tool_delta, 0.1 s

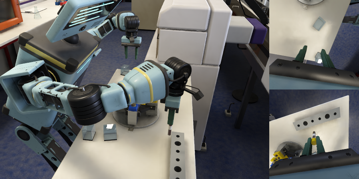R 143 530 661, 0 100 0, -24 -1 -97, 15. L -13 531 1262, 0 100 -1, -98 0 19, 48. Base. Camera 727, 1 52 86, 100 -1 0

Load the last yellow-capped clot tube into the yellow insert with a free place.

R459461489500499500495 L500500500 B500500500
